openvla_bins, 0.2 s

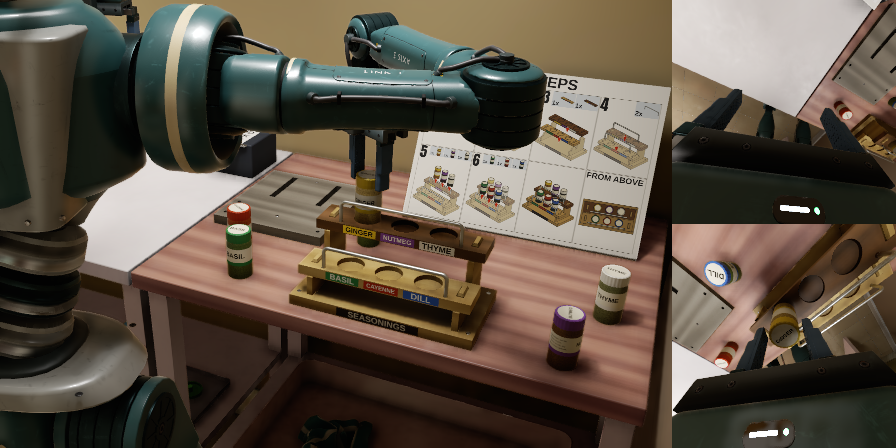R 51 -72 1131, -1 89 45, 59 37 -72, 49. L -402 -289 1291, -2 89 45, 99 9 -14, 110. Base. Camera 1446, 2 -89 -45

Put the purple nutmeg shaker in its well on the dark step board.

132 115 118 128 145 137 125 128 128 128 128 128 128 255 128 128 128
